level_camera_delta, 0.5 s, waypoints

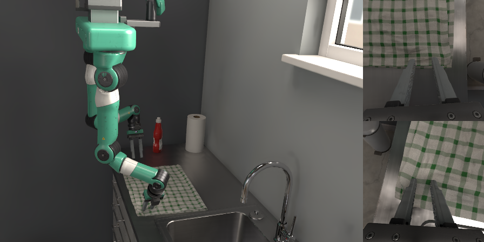R -98 909 1433, -22 85 48, 91 0 41, 26. L -188 839 1817, 16 91 -38, -93 0 -38, 32. Base. Camera 927, 2 33 94, 100 -6 0

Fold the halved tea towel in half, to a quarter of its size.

R502504502500500500490 L499500499 B500500500
